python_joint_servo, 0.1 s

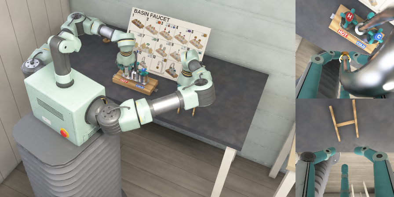R joints 105 41 -113 92 -107 92 -52, 540 -261 979, 0 0 -100, -33 -95 0, 50, tips 0 -32 146, 29 17 146, -29 17 146. L joints 95 20 -90 108 -139 124 27, 481 72 1011, 18 17 -97, 94 -31 12, 21, tips 0 19 146, 16 -8 146, -15 -9 145. Torso joints 383. Base. Camera -598 -828 2205, 58 40 -71, 60 -80 3
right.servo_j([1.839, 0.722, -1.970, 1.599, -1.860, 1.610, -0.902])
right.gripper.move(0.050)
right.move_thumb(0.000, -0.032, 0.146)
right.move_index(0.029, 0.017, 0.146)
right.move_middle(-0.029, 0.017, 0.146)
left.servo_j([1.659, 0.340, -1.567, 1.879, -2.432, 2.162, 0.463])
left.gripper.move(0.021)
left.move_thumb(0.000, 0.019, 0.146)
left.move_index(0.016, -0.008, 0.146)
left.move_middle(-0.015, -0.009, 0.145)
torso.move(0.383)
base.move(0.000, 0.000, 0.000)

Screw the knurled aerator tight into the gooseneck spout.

right.servo_j([1.834, 0.722, -1.970, 1.600, -1.862, 1.605, -0.898])
right.move_thumb(0.000, -0.033, 0.146)
right.move_index(0.029, 0.017, 0.147)
right.move_middle(-0.029, 0.017, 0.147)
left.servo_j([1.640, 0.370, -1.553, 1.926, -2.437, 2.114, 0.282])
left.gripper.move(0.006)
left.move_thumb(0.000, 0.006, 0.139)
left.move_index(0.000, 0.002, 0.137)
left.move_middle(0.002, 0.001, 0.135)
torso.move(0.386)
